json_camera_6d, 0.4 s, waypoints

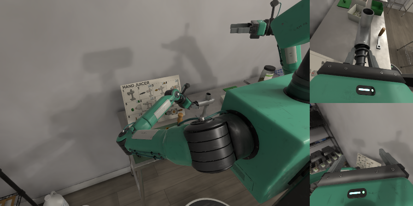R 366 -349 753, -93 -12 35, 36 -52 77, 110. L 259 14 1062, 76 28 58, 36 56 -74, 38. Base. Camera 796, -1 -80 -60
{"right": {"position": [0.366, -0.349, 0.753], "rotation": [-0.088, -0.844, -0.529, 0.361, -0.523, 0.772], "gripper": 0.110}, "left": {"position": [0.259, 0.014, 1.062], "rotation": [0.538, -0.777, -0.327, 0.362, 0.563, -0.743], "gripper": 0.038}, "base": [0.000, 0.000, 0.000]}

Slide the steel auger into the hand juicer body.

{"right": {"position": [0.366, -0.349, 0.753], "rotation": [-0.089, -0.843, -0.531, 0.361, -0.524, 0.772], "gripper": 0.110}, "left": {"position": [0.260, 0.014, 1.062], "rotation": [0.538, -0.777, -0.327, 0.362, 0.563, -0.743], "gripper": 0.058}, "base": [0.000, 0.000, 0.000]}
